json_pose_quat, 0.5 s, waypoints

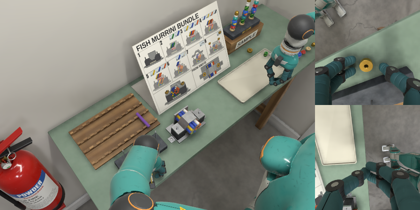R 320 -280 174, 0 0 -100, -99 14 0, 0, tips 0 -3 145, 12 5 146, -12 5 146. L 439 246 21, 5 -4 -100, 59 81 0, 41, tips 0 30 145, 12 -29 147, -12 -29 146. Base. Camera 176 468 933, 40 -41 -82, -72 -70 0
{"right": {"position": [0.320, -0.280, 0.174], "rotation": [0.001, 0.656, -0.754, 0.000], "gripper": 0.000, "thumb": [0.000, -0.003, 0.145], "index": [0.012, 0.005, 0.146], "middle": [-0.012, 0.005, 0.146]}, "left": {"position": [0.439, 0.246, 0.021], "rotation": [0.030, 0.312, 0.950, -0.011], "gripper": 0.041, "thumb": [0.000, 0.030, 0.145], "index": [0.012, -0.029, 0.147], "middle": [-0.012, -0.029, 0.146]}, "base": [0.000, 0.000, 0.000]}

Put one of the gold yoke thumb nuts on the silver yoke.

{"right": {"thumb": [0.000, -0.001, 0.144], "index": [0.012, 0.003, 0.145], "middle": [-0.012, 0.003, 0.146]}, "left": {"position": [0.439, 0.245, 0.017], "rotation": [0.030, 0.312, 0.949, -0.011], "gripper": 0.042, "thumb": [0.000, 0.030, 0.146], "index": [0.012, -0.029, 0.146], "middle": [-0.012, -0.030, 0.146]}}
